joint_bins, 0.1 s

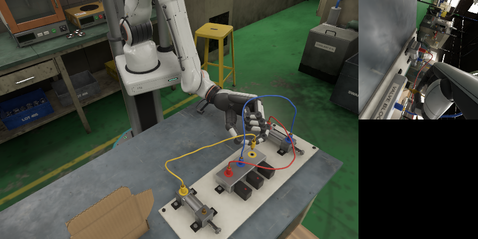R joints -14 30 126 0 -60 -55, 721 183 924, 93 -19 -32, 20 98 1, 0, tips 25 51 155, 26 78 157, 9 64 89, -14 61 80, -31 59 73. Torso joints 510. Base. Camera 1126 -182 1476, -72 23 -65, 36 93 -6

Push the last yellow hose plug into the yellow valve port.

128 128 127 128 128 128 0 128 128 128 128 128 128 128 128 128 128 128 128 128 128 128 128 128 128 128
